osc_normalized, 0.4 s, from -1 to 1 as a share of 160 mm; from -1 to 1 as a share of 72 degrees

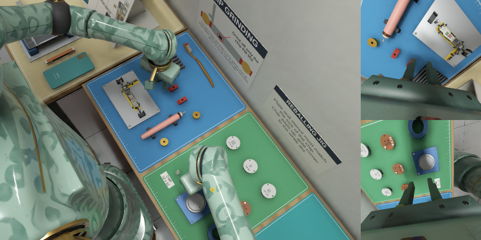R 349 -189 117, 1 0 -100, -100 0 -1, 34. L 430 148 71, -1 1 -100, -42 91 1, 27. Base. Camera 189 -283 990, 23 29 -93, 84 -55 3

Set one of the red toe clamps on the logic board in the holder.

[0.000, 0.000, 0.000, 0.000, 0.000, 0.000, 0.38, 0.190, -0.057, -0.104, -0.004, 0.000, -0.292, 0.50, 0.000, 0.000, 0.000]
